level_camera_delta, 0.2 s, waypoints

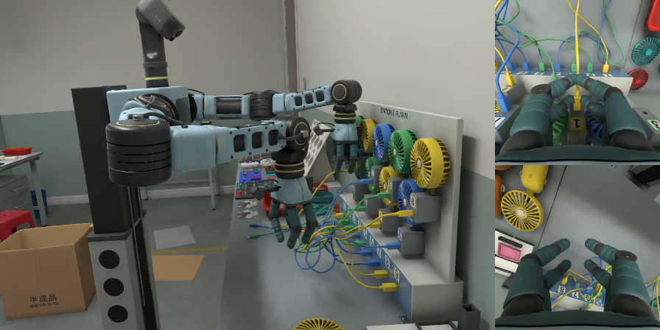R 74 325 745, 0 100 0, -47 0 88, 20, tips 19 -18 131, 19 18 131, -19 18 131, -19 -18 131. L 264 268 1086, -5 100 0, -1 0 100, 0, tips 18 4 130, 19 -5 132, -19 -11 130, -19 10 130. Base. Camera 1288, -1 22 98, 100 7 0

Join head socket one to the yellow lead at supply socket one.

R500500500500500500501t500500500i500500500m500500500r500500500 L510501500500500500500t500469476i500545455m500544461r500456461
